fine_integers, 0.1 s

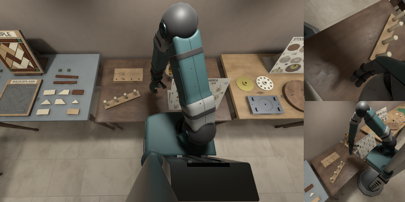R 403 111 189, 15 -58 -80, -12 80 -59, 55, tips 15 12 124, 24 82 126, 6 82 125. Base. Head 0 69. Camera -4 173 988, 36 0 -93, 0 -100 0
40251,11135,18943,-2462,28776,-9391,5509,1523,1168,12438,2396,8193,12557,631,8161,12510,0,0,0,-4,11998

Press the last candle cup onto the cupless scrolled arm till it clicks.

37535,10562,17342,-6583,28408,-9705,5545,1518,1172,12442,2400,8188,12560,685,8191,12501,3,0,-4,-4,11980
